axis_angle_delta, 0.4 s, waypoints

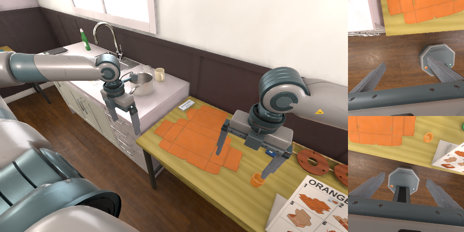R 442 22 1173, 0 0 -100, 0 -100 0, 128. L 381 479 1115, 0 0 -100, 0 -100 0, 128. Base. Head 34 43. Camera 123 51 1597, 60 41 -69, 57 -82 0

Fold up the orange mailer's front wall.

right position: 0.0 -0.1 0.1; rotation: 0.88 -0.48 0.00 0.1
left position: 0.0 -0.1 0.1; rotation: 0.75 -0.65 -0.11 0.1
base: -0.5 11.2 -1.1
